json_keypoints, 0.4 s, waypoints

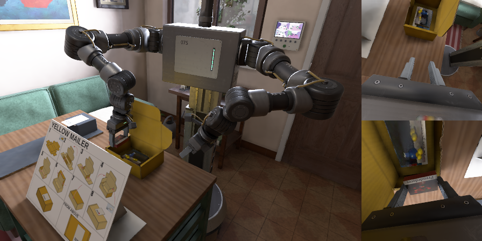R 447 -211 100, -3 -21 -98, 99 -12 0, 75. L 477 126 158, -12 -57 -81, -98 20 0, 36. Base. Camera 1102 347 629, -83 -33 -46, -39 92 4
{"right": {"points": [450.4, -186.1, 217.5, 400.0, -205.0, 100.3, 493.8, -216.5, 99.9]}, "left": {"points": [490.8, 194.5, 255.8, 449.0, 131.6, 158.4, 504.2, 120.1, 158.4]}, "base": [0.0, 0.0, 0.000]}

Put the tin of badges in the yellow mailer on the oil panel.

{"right": {"points": [454.2, -114.6, 194.1, 403.0, -129.0, 77.0, 493.3, -148.3, 76.3]}, "left": {"points": [490.4, 193.8, 256.1, 448.6, 131.0, 158.6, 503.8, 119.4, 158.7]}, "base": [-0.1, 0.0, 0.000]}
